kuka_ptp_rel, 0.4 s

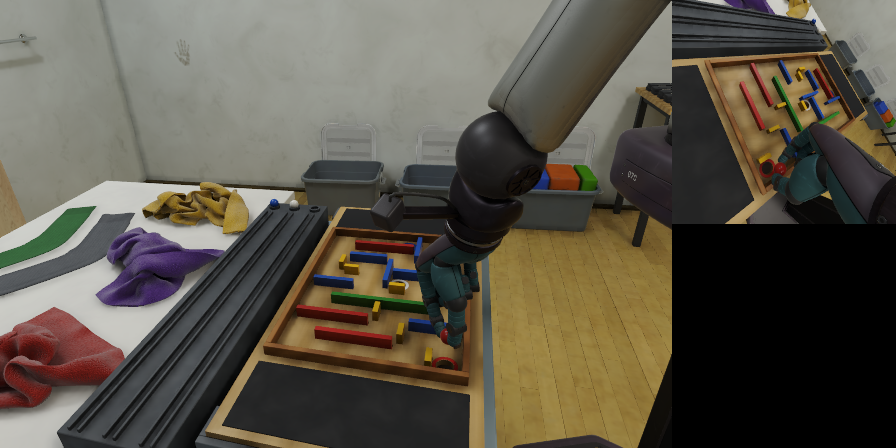R joints -41 44 -31 123 5 21 94, 403 38 112, -5 30 -95, 15 -94 -30, 8, tips 15 30 124, 16 60 126, 7 44 67, -10 42 59, -22 40 54. Torso joints 770. Base. Camera 561 451 481, -7 -89 -45, -99 11 -6

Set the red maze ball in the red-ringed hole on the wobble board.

PTP_REL {A1 -0.06, A2 0.06, A3 0.00, A4 0.03, A5 0.06, A6 -0.06, A7 0.02}
GRIP(0.0)
